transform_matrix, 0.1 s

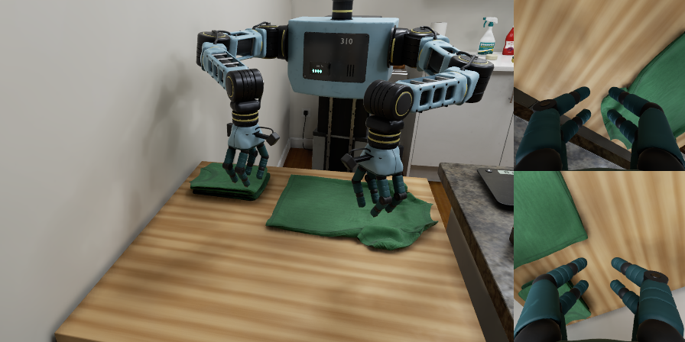R 568 -88 1005, 0 0 -100, 97 -25 0, 32, tips 19 -24 131, 19 24 131, -19 24 131, -19 -24 131. L 594 219 1006, 0 0 -100, -67 -74 0, 24, tips 18 20 130, 19 -20 130, -19 -20 130, -19 19 130. Base. Camera 1348 293 1425, -82 -37 -43, -41 91 -2
right matrix: 0.248 0.969 -0.005 0.568 0.969 -0.248 0.000 -0.088 -0.001 -0.004 -1.000 1.005; gripper: 0.032; thumb: 0.019 -0.024 0.131; index: 0.019 0.024 0.131; middle: -0.019 0.024 0.131; ring: -0.019 -0.024 0.131
left matrix: 0.745 -0.667 0.002 0.594 -0.667 -0.745 0.002 0.219 0.001 -0.003 -1.000 1.006; gripper: 0.024; thumb: 0.018 0.020 0.130; index: 0.019 -0.020 0.130; middle: -0.019 -0.020 0.130; ring: -0.019 0.019 0.130
base: 0.000 0.000 0.000

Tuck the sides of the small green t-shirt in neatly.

right matrix: 0.140 0.990 -0.006 0.555 0.990 -0.140 -0.001 -0.064 -0.002 -0.005 -1.000 0.994; thumb: 0.019 -0.024 0.132
left matrix: 0.641 -0.768 0.002 0.569 -0.768 -0.641 0.001 0.228 0.001 -0.002 -1.000 0.994; thumb: 0.018 0.021 0.131; index: 0.019 -0.021 0.131; middle: -0.019 -0.021 0.131; ring: -0.019 0.021 0.131
